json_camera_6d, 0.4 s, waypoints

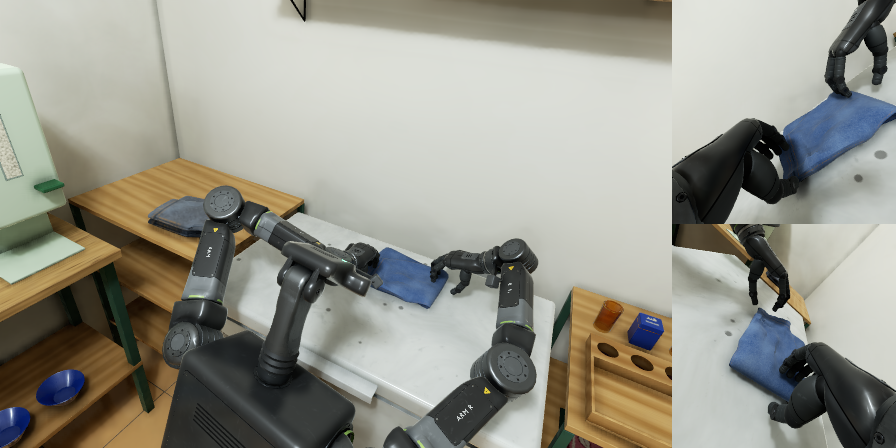R 304 168 1086, -24 71 66, -77 -55 31, 46, tips 15 16 124, 21 77 125, 4 78 125, -13 78 122, -28 80 109. L 90 134 1085, 18 57 80, -49 76 -43, 41, tips 15 -19 124, 21 -75 125, 4 -75 125, -13 -75 122, -27 -77 109. Base. Camera 1577, 7 -85 -52
{"right": {"position": [0.304, 0.168, 1.086], "rotation": [-0.588, 0.440, -0.679, -0.774, -0.550, 0.314], "gripper": 0.046, "thumb": [0.015, 0.016, 0.124], "index": [0.021, 0.077, 0.125], "middle": [0.004, 0.078, 0.125], "ring": [-0.013, 0.078, 0.122], "little": [-0.028, 0.080, 0.109]}, "left": {"position": [0.090, 0.134, 1.085], "rotation": [0.853, 0.317, -0.413, -0.491, 0.756, -0.433], "gripper": 0.041, "thumb": [0.015, -0.019, 0.124], "index": [0.021, -0.075, 0.125], "middle": [0.004, -0.075, 0.125], "ring": [-0.013, -0.075, 0.122], "little": [-0.027, -0.077, 0.109]}, "base": [0.000, 0.000, 0.000]}

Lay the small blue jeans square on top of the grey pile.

{"right": {"position": [0.292, 0.164, 1.073], "rotation": [-0.589, 0.426, -0.687, -0.734, -0.639, 0.232], "gripper": 0.046, "thumb": [0.015, 0.016, 0.124], "index": [0.021, 0.077, 0.125], "middle": [0.004, 0.078, 0.125], "ring": [-0.013, 0.078, 0.122], "little": [-0.028, 0.080, 0.109]}, "left": {"position": [0.099, 0.100, 1.095], "rotation": [0.989, 0.126, -0.075, -0.141, 0.673, -0.726], "gripper": 0.042, "thumb": [0.015, -0.019, 0.124], "index": [0.021, -0.075, 0.125], "middle": [0.004, -0.075, 0.125], "ring": [-0.013, -0.076, 0.122], "little": [-0.027, -0.078, 0.109]}, "base": [0.000, 0.000, 0.000]}
